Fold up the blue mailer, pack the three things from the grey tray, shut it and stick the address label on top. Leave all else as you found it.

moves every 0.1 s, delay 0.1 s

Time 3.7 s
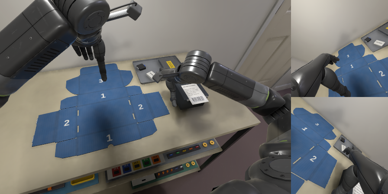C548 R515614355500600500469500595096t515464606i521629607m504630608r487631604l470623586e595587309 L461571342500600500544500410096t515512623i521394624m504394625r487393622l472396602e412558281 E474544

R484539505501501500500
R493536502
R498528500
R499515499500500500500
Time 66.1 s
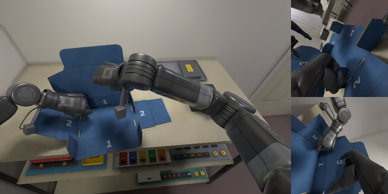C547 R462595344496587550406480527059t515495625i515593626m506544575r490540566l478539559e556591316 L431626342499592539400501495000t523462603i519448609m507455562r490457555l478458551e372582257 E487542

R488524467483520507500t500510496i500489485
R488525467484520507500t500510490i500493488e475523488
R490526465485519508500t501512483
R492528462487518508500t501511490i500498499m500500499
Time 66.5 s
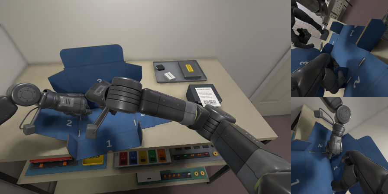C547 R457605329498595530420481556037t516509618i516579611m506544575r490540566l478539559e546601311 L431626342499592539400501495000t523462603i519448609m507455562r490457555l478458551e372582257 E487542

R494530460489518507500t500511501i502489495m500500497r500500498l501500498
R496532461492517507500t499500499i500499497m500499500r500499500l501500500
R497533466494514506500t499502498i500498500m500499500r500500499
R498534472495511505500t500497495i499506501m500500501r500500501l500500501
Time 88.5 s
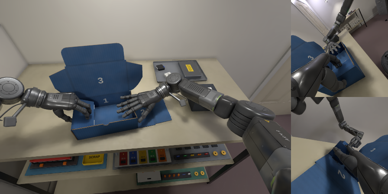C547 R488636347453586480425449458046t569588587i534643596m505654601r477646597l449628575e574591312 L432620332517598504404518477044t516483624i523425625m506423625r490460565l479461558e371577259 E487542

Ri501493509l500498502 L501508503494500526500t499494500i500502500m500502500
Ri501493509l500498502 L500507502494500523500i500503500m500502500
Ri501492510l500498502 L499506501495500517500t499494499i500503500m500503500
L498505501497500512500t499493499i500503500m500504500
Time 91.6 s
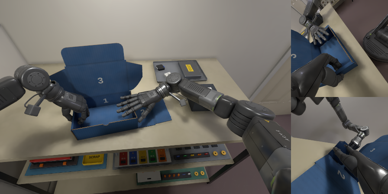C547 R488635347453586479425449459047t569588587i534645594m505655601r477646596l450627578e573591312 L428624331477597495406476477004t514463623i523444624m505443624r490457557l478458551e375570267 E487542

Rl499499499 Lt504467483
Ri500490511 Lt504466482i497517492m500512494
L501502502499500501500t504464481i496517492m500513494
Ri500491510l500499500 Lt505463480
Rl500499500
Ri500492510l500499500 L501502501500500500500t505462478i494518491m500514493r499499499
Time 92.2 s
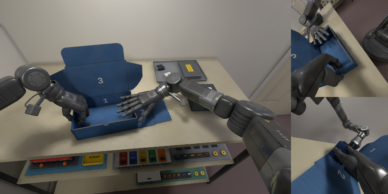C547 R488636347453586480425449458047t569588587i534645595m505655601r477646596l450627577e573591312 L428623331476597494406476477004t515463623i525444624m505444624r490458557l478458551e375570267 E487542

Ri501492510l500499500 L499502501501500493500
Rl500499500 L497501500503501483500
Rl500499500 L495501498505501476500t504460477i490516492m498512493
Ri500487515l500499500 L495502498506501473500
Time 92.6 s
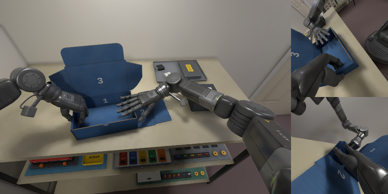C547 R488635347453586479425449458049t569588587i535649590m505655601r477646596l450626578e573591312 L428623331491600498403491477003t516463623i529445624m508445624r489457556l478458551e372574261 E487542

Ri500487516l500499500 L495503499506500474500t504463478i493519490m498513492e491518476
Rl500500499 L495505501505500476500e495517481
Ri500487515l500500499 L495507502504499479500
Ri500487515l500500498 L496510502502499483500
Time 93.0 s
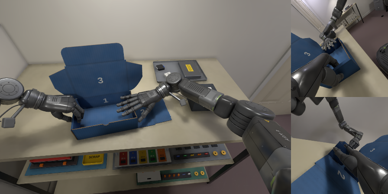C547 R488635347453586479425448459048t569588587i534647592m505655601r477646596l450626578e573591313 L427623331524597507405525479003t514462623i520444624m507444624r489455557l478458551e369580253 E487542

Rl500500498 L497514502500499489500
L498519502t506463479i500520490m498514492r501501499
R502515498 L499523502497499497500i500519491m498517490
R502503498 L499527502
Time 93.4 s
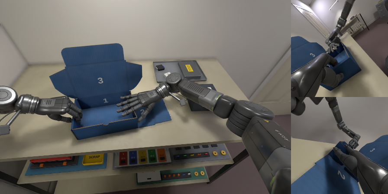C547 R488635348453586479425449459048t569588587i534647592m505655601r477646596l450626578e573591313 L427623332535593511409536481003t514462622i520444624m506443625r489454559l478458551e369583252 E487542

R502489499l500500498 L500529502m500517489r500501499
R502475501i502491509l500501496e513484503
R499505504499500501500i502494505l500501498 L499501503499500500500
Ri500506494l500500501 L500501503
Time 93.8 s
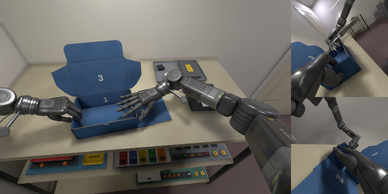C547 R489628347456587479423452459041t569588587i534634607m505655601r477647595l450625580e575588314 L427623332536592513409538482003t515460622i518442625m507442625r489453560l478458551e369584251 E487542

Ri500511489l500499501
Ri500511488
Ri500508490l500499502
L501503497
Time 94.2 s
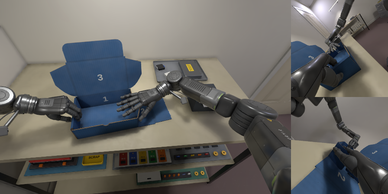C547 R489634346455586478423450460046t569587587i534642598m505655601r477647595l450624581e575590311 L427623331535593513409537482003t514460622i518442625m507442625r489454559l478458551e369583249 E487542

Ri500504495 L502506494496498498500
R500497499l501499502 L502509492494498498500
R500486498 L502512493494499498500
R500473499 L502514494
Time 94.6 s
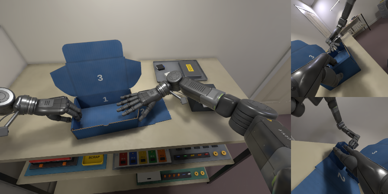C547 R489634346455586478423450460048t569587587i534646594m505655601r477647595l450624581e575590311 L427623330536592512410538479003t513460622i518442625m506442625r489454560l478458551e369583249 E487542

R501463500 L502515494
R508462502l500500499
R527469506501501498500e520482499
R543478511502504495500e529480494
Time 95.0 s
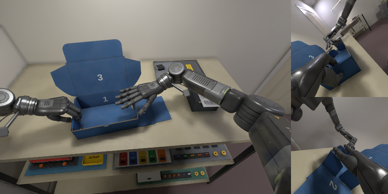C547 R490621346455587478423450460048t569587587i534646593m505655601r477647595l451623583e578585312 L427623331537592512410539479003t513460622i518442625m506442625r489454560l478458551e369584249 E487542

R549488514504509488500e534477491 L502514494495500500500
R545495514506513482500l499502497e532476490
R540499513507515478500e529475489
R532500511507514480500e522478491
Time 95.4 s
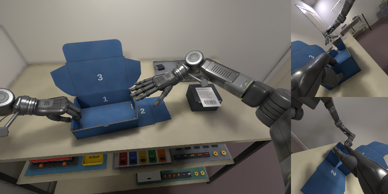C547 R510615352470595489411468468048t569588587i534646593m505655601r477647595l451622585e593574308 L427623330537592512410538478003t513460622i518442625m506442625r489453560l478458551e369584248 E487542

R519500507504509488500
hold
hold
hold
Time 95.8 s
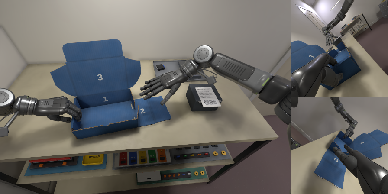C547 R517616355483599496404483477048t569588587i534646593m505655601r477647595l451622584e596570307 L427623330537592512410538479003t513460622i518442625m506442625r489453560l478458551e369584249 E487542

hold
hold
R499499498
hold
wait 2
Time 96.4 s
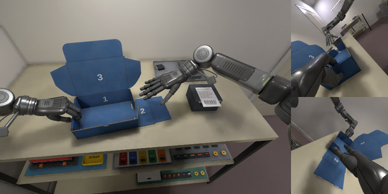C547 R517616355483598496404483477048t569588587i534646593m505655601r477647595l451622584e596570307 L427623330537592512410538479003t513460622i518442625m506442625r489453560l478458551e369584249 E487542

L502514496t507468482i502519491m499517490
L502515497t506473487i503516493m499514492l500500499
L502518498t505477490i502514494m500512493
L502521497t505480492i500512495m501510494
L501523497t504481493i499511496m499509495
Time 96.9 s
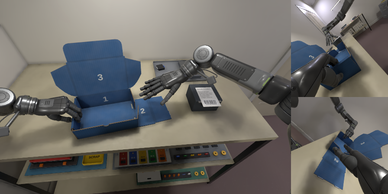C547 R517616355483598496404483477048t569588587i534646593m505655601r477647595l451622584e596571307 L427623331537592512410539479004t514461622i523442625m506442625r489454560l478458551e369584250 E487542

L501525497t504483494i499510496
R499500501500500499500 L501525497t504484494m499508495
Lt503485495i499509497m500508496r501501499
Lt503486495
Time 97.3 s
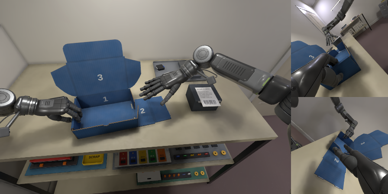C547 R517616355484599496404483477048t569588587i534646593m505655601r477647595l451622584e596571308 L426623332537592513410539479004t514461622i523442625m505441625r489453560l478458550e369585250 E487542

L502524497m500508496
L502519497
L502514497494500500500t504487496
L502513497
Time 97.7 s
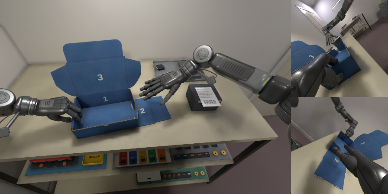C547 R517616355484599496404483477048t569588587i534646593m505655601r477647595l451622584e596570307 L427623331537592512410539479004t513461622i524441625m506441625r489453560l478458550e369584249 E487542

hold
hold
hold
Rm500503496r500502497l500502497
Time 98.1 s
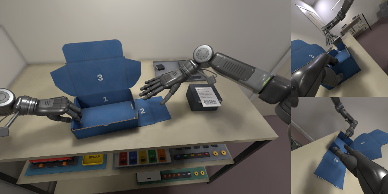C547 R517615355484599496404483477048t569588587i534646593m505655601r477647595l451622584e596570307 L427623331537592512410538478004t513461622i524442625m506441625r489453560l478458550e369584249 E487542

Rt504491506i497495506m500497503r500501498
Rt503462524i490483518m498456525r502477518l501495506
Rt481430536i485470525m499408514r508427522l511460521
Rt450416530i487469522m501401474r512400488l523426504
Rt449436514i491476514m502436452r510423450l525427470
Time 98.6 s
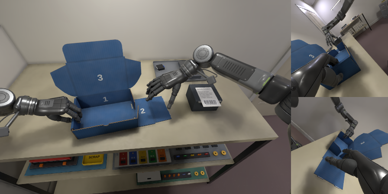C547 R517615355484599496404484477053t554523623i520619618m504565614r485573616l469581605e596570307 L427623331537592512410538478004t513461622i524442625m506441625r489453560l478458550e369584249 E487542

Rt464464500r505467451l510457457
Rm501496488l506490470
Rt492495498m500499494r500500494l504500490
Rt496499500i500498501m500500495l501501496
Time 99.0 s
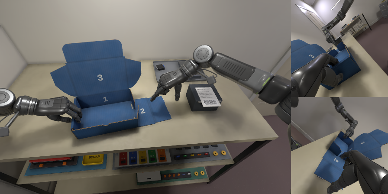C547 R517615355484599496404483477072t517488623i516606623m506544578r490540567l478538561e596570307 L427623331537592512410538478004t513461622i524442625m506441625r489453560l478458550e369584249 E487542

R497499499t498506501i500487502
R494498496500500501500t499512501i499481497
R491497494t500513501
R491497493t500511501i500489488l501500500
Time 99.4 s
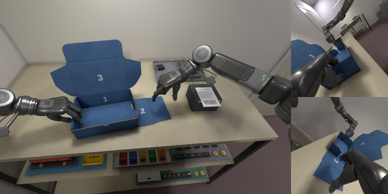C547 R515615354483599496404483477056t515495624i515589623m506544574r490540566l478539559e596570307 L427623331537592512410538478004t513461622i524442625m506441625r489453560l478458550e369584249 E487542

R491496493500500501500i501491486
R491496493t500502497i500496492
R491496493t500505493i501497494
R490496493499499501500t500509485
